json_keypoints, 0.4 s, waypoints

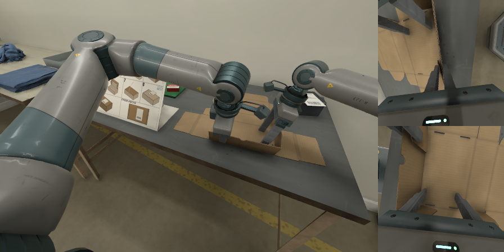R 654 -78 17, 0 21 -98, 100 0 0, 92. L 567 60 51, 38 0 -93, -93 -1 -38, 14. Base. Head 20 39. Camera 133 30 437, 73 27 -63, 35 -94 0
{"right": {"points": [654.0, -104.0, 134.1, 597.7, -78.6, 16.8, 710.2, -78.1, 16.9]}, "left": {"points": [521.7, 59.9, 162.6, 551.0, 60.1, 45.0, 582.3, 60.5, 57.7]}, "base": [0.0, 0.0, 0.000], "head": [0.357, 0.681]}

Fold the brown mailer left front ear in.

{"right": {"points": [654.0, -104.0, 120.4, 597.8, -78.7, 3.1, 710.2, -78.4, 3.2]}, "left": {"points": [525.0, 57.2, 163.4, 554.8, 57.6, 46.1, 584.6, 57.8, 58.0]}, "base": [0.0, -0.1, 0.000]}
